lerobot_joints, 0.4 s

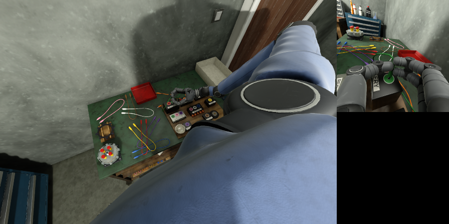R joints 63 78 -132 98 40 33 144, 564 -458 952, 57 78 -26, 82 -55 14, 0, tips 0 -10 160, 15 10 158, -15 11 162. Torso joints 942. Base. Head -39 58. Camera 107 -55 1742, 41 -33 -85, -63 -77 0
{"j1.pos": 63.1, "j2.pos": 77.8, "j3.pos": -131.5, "j4.pos": 98.0, "j5.pos": 39.5, "j6.pos": 33.3, "j7.pos": 144.2, "grip.pos": 0, "thumb_x.pos": 0.0, "thumb_y.pos": -9.6, "thumb_z.pos": 159.8, "index_x.pos": 15.2, "index_y.pos": 9.7, "index_z.pos": 158.4, "middle_x.pos": -15.2, "middle_y.pos": 11.0, "middle_z.pos": 162.0, "t1.pos": 941.6, "forward.pos": 0.0, "left.pos": 0.0, "turn_left.pos": 0.0, "pan.pos": -39.4, "tilt.pos": 58.0}

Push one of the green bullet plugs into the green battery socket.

{"j1.pos": 59.1, "j2.pos": 78.5, "j3.pos": -126.9, "j4.pos": 97.9, "j5.pos": 38.1, "j6.pos": 33.9, "j7.pos": 143.4, "grip.pos": 0, "thumb_x.pos": 0.0, "thumb_y.pos": -0.1, "thumb_z.pos": 153.3, "index_x.pos": 15.2, "index_y.pos": 7.2, "index_z.pos": 156.9, "middle_x.pos": -15.2, "middle_y.pos": -0.5, "middle_z.pos": 156.5, "t1.pos": 941.3, "forward.pos": -0.1, "left.pos": 0.0, "turn_left.pos": 0.0, "pan.pos": -39.3, "tilt.pos": 58.0}
